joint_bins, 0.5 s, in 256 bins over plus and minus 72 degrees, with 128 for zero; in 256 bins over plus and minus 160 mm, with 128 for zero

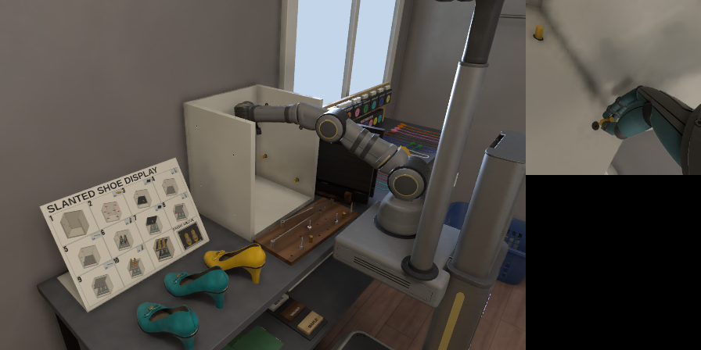R joints -11 57 0 43 -84 65 -6, 696 -79 350, -1 -100 -1, 97 -1 -26, 4, tips 13 29 104, 20 45 105, 6 47 105. Torso joints 574. Base. Camera -232 986 773, 58 -68 -45, -76 -65 2

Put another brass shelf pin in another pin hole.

128 127 128 129 128 127 129 0 128 128 128 128 128 128 128 128 128 128 128 128 128
